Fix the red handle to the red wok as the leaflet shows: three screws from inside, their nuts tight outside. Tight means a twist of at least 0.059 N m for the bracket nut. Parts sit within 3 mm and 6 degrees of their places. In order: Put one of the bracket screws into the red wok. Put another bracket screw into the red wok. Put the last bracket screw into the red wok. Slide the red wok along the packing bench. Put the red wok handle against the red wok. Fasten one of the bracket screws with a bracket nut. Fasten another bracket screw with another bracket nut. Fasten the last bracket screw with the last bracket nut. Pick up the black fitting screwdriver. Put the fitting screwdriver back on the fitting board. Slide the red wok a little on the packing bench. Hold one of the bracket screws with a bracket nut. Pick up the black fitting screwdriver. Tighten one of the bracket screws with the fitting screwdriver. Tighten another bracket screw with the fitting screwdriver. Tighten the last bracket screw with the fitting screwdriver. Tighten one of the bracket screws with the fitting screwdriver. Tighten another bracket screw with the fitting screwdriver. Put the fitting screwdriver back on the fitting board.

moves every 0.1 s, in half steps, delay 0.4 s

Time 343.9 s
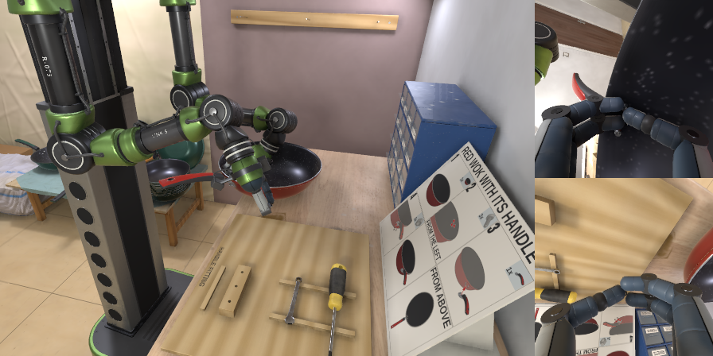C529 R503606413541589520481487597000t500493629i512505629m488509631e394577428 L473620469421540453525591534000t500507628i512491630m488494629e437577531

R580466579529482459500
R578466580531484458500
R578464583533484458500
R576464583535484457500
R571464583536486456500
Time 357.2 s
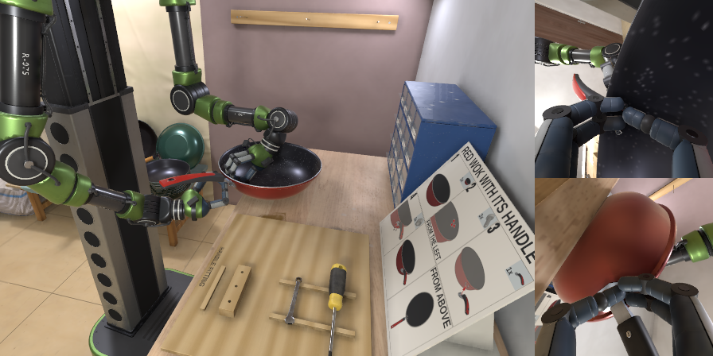C529 R471622469574460555433446551000t500493629i512502629m488509631e376572406 L473620469421540453525591534000t500507629i512491631m488496629e437577531

hold
Rm500490494
hold
hold
hold
hold
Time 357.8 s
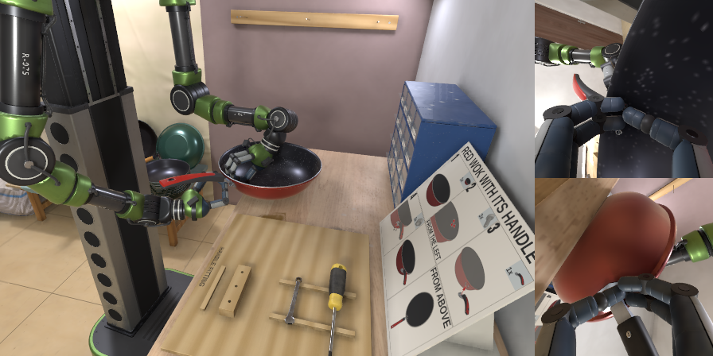C529 R471622469574460555433446551000t500493629i512502629m488509631e376572406 L473620469421540453525591534000t500507629i512492631m488495629e437577531

L501500502
hold
L501498502
Lt500498499i500502500m500501500
Lt500497498i500501500
Lt500496498i500502500m500502499
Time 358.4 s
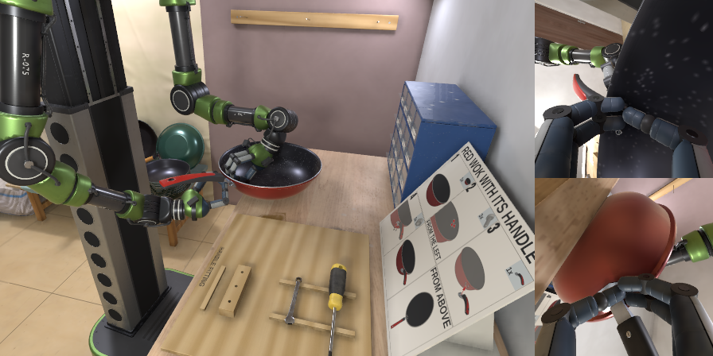C529 R471622469574460555433446551000t500493629i512502629m488509631e376572406 L473620469421540453525591534000t500507629i512492631m488495629e437577531

Li500503499m500503499
Lt500495497i500503498m500503498
Li500504498m500504498
Li500503498m500503498
Lt500499500i500501500m500500501
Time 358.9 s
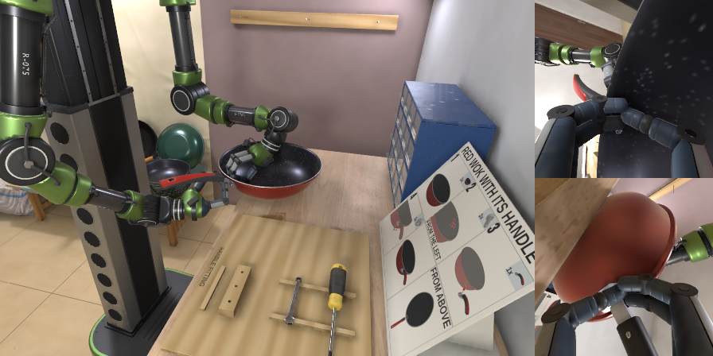C529 R471622469574460555433446551000t500492630i512502629m488508631e376572406 L474620469421540453525591534000t500505628i512496629m488496629e438577531

Lt500501501i500499501m500499501
hold
Rt500508495i500498499
Lt500499500i500501500m500501500
hold
